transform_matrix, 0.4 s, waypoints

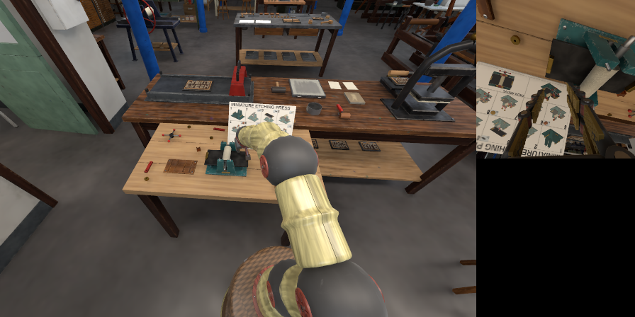R 680 -232 167, 51 -27 -82, 30 95 -13, 47. Base. Head -29 48. Camera 45 152 906, 58 -32 -75, -48 -88 0
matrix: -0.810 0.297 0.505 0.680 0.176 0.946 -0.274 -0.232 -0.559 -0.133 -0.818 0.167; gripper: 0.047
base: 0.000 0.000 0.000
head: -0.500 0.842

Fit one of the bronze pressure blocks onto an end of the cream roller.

matrix: -0.898 -0.083 0.432 0.615 -0.216 0.938 -0.270 -0.352 -0.383 -0.335 -0.861 0.136; gripper: 0.044
